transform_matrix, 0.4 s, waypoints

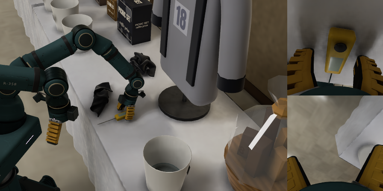R 462 -45 406, 0 0 -100, 0 100 0, 87. L 455 490 23, -22 -26 -94, 76 -65 0, 61. Camera 957 -720 1219, -24 73 -64, 94 34 3
right matrix: -1.000 0.000 0.000 0.462 0.000 1.000 0.000 -0.045 0.000 0.000 -1.000 0.406; gripper: 0.087
left matrix: 0.612 0.761 -0.216 0.455 0.716 -0.649 -0.257 0.490 -0.336 0.002 -0.942 0.023; gripper: 0.061

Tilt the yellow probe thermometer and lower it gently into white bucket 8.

right matrix: -1.000 0.000 0.000 0.463 0.000 1.000 0.000 -0.045 0.000 0.000 -1.000 0.406
left matrix: 0.612 0.761 -0.216 0.455 0.716 -0.649 -0.257 0.489 -0.336 0.002 -0.942 0.023; gripper: 0.021
